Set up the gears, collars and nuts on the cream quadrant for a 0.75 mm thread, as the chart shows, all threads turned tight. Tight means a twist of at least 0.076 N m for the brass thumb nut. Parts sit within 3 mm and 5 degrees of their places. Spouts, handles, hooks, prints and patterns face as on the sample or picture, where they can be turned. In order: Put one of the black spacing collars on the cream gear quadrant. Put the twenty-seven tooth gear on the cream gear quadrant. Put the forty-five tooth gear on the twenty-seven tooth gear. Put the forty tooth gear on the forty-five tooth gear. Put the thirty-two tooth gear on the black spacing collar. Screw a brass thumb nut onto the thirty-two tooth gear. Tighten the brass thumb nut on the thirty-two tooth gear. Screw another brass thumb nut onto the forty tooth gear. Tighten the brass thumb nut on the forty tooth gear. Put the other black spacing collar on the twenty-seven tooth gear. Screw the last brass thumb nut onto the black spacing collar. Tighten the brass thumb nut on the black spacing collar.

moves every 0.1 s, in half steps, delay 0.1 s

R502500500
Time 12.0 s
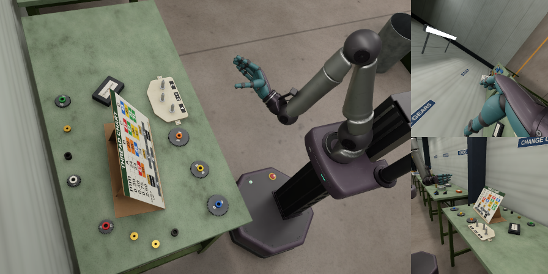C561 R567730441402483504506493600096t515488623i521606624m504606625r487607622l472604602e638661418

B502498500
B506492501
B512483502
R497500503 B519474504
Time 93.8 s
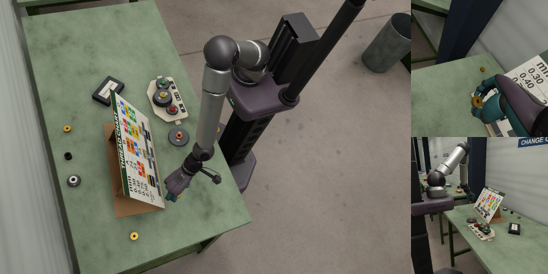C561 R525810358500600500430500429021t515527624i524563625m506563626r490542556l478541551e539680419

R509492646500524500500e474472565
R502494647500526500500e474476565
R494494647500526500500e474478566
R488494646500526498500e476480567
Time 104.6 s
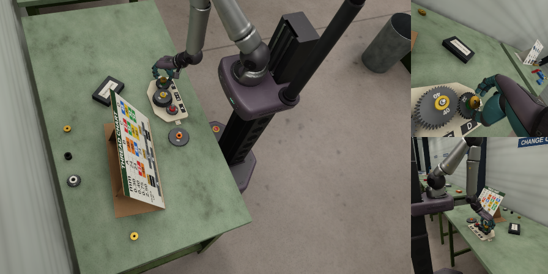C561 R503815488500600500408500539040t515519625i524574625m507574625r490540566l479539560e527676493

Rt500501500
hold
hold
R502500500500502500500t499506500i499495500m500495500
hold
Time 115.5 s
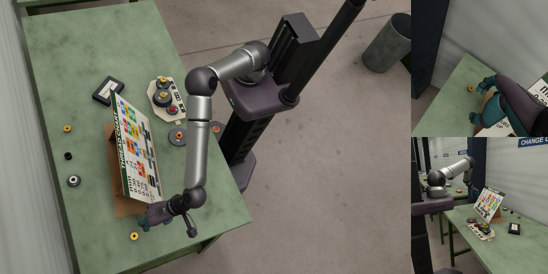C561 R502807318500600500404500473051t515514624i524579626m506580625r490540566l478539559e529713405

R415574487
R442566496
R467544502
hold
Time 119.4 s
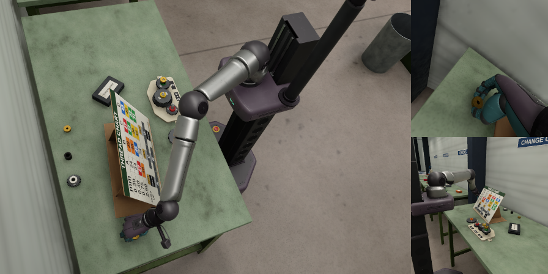C561 R488825315500600500405500470021t515526624i524561625m506563625r490540560l479539554e527728403

R593406523
R607414537500498500500
R607432562500496500500r499501499l500501499
R599446585500494500500
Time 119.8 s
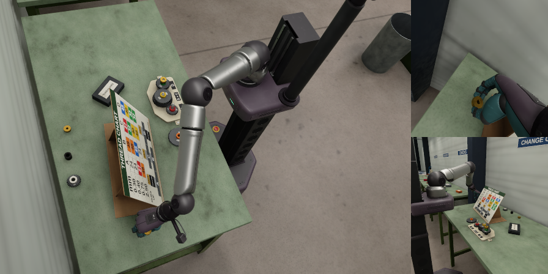C561 R503811319500600499405500470021t515526624i524561626m506563625r490541557l479540552e529710407

R578462609500494500500
R559472628502494500500r500501499l500501499
R536480640
R519484646
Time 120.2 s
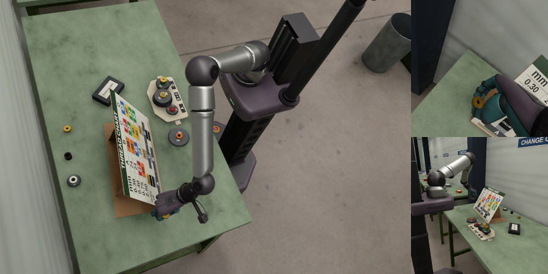C561 R515805336499600499406499467021t515526624i524561626m506563625r490542556l478542551e529694416

R506490647500498498500
R498492648
R494496649
R492496649
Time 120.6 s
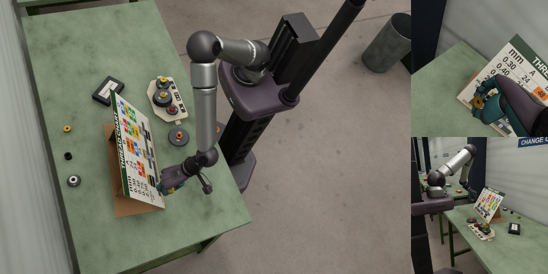C561 R516803359500600499406499465021t515526624i524561626m506563625r490542556l478542551e528683429

R490498649
R488498646e496462582
R486500646e495468586
R486502646e494472590
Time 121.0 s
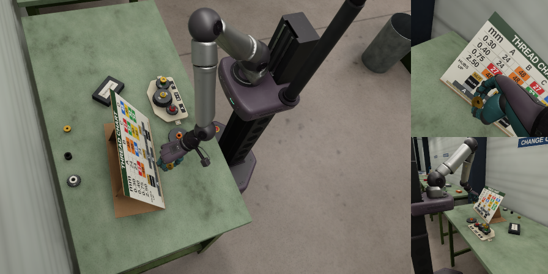C561 R514803383500600499406499465021t515526624i524561626m506563625r490542556l478542551e527676443

R486502648e498476593
R486502648e499478597
R486502646500498500500e500482602
R486504646e501488608
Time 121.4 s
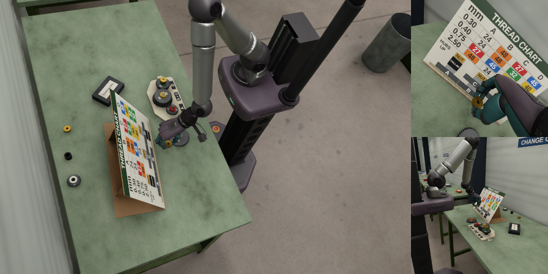C561 R512803407500600499406500465021t515526624i524561626m506563625r490542556l478542551e527672459

R486504646e506492615
R486504646e513496622
R484506646e522498628
R485508644e532502632
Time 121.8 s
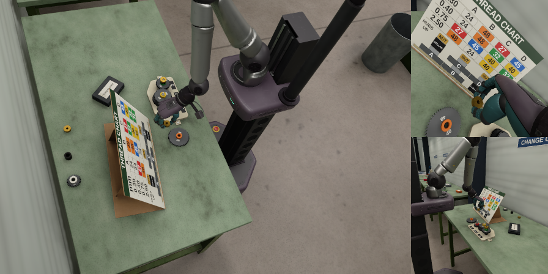C561 R509804430500600499406500465021t515526624i524561626m506563625r490542556l478542551e528671478

R485508642e540504631
R486510638t503520494m500491496r500501500e548508628
R488510626
R488512612
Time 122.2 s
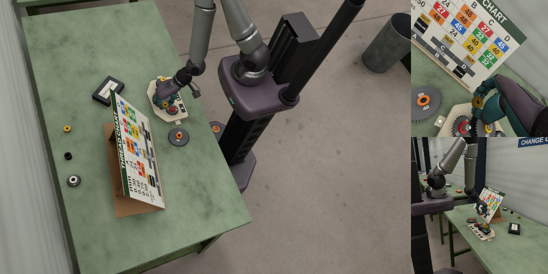C561 R506806453500600499406500465021t515526624i524561626m506563625r490543556l478542551e535672499

R492514592502498500500
R493518574
R496514546
R498508524
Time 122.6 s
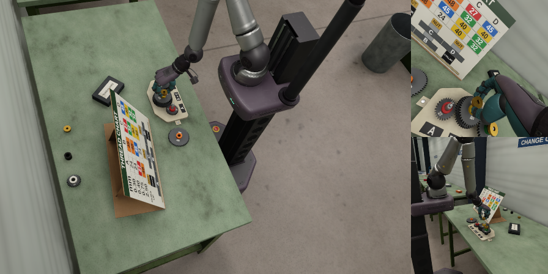C561 R504809468500600500407500464021t515526624i524561626m507563625r490543556l478542551e541675511

hold
hold
hold
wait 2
R500500498
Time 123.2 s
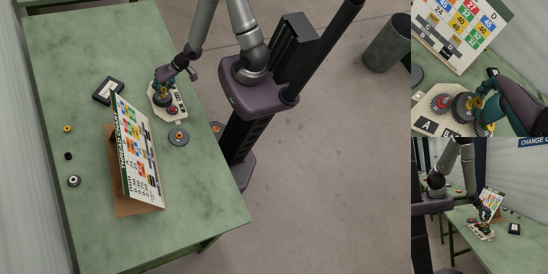C561 R504809470500600500407500464021t515526624i524561626m507563625r490543556l478542551e541676512

R501500496
hold
hold
hold
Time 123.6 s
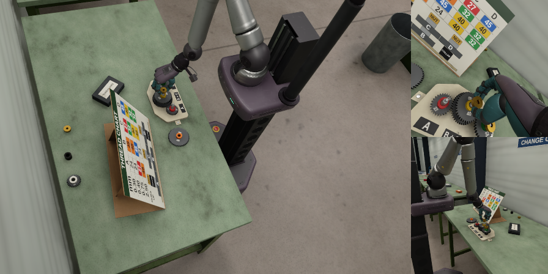C561 R504809469500600500407500464021t515526624i524561626m507563625r490543556l478542551e541676512

R502504500
R502510500
R502512500
R502512500
R502510500
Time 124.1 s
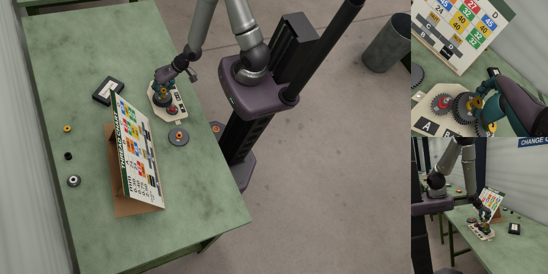C561 R504811470500600500407500464021t515526624i524561626m507563625r490543556l478542551e539678512

R502510500
R502510500
R502510500498502500500
R502508500498516500500
